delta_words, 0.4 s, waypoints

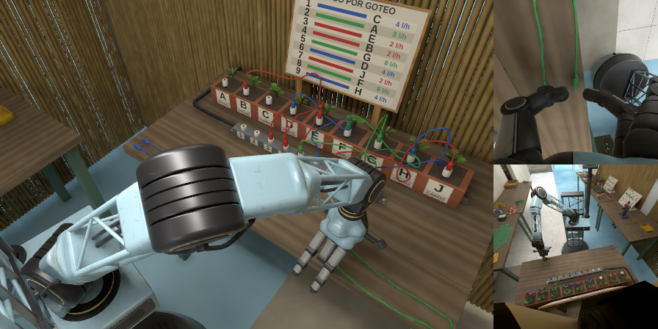R 182 898 522, -8 100 -6, -76 -10 -65, 23, tips 0 -24 158, 30 125 157, 0 22 160, -30 125 157. Base. Camera 953, -5 72 69, 100 6 0

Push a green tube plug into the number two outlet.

R left 3 down 1 near 3 tipnear 1 close 1t500500500i500500501m500500500r500500500 B500500500
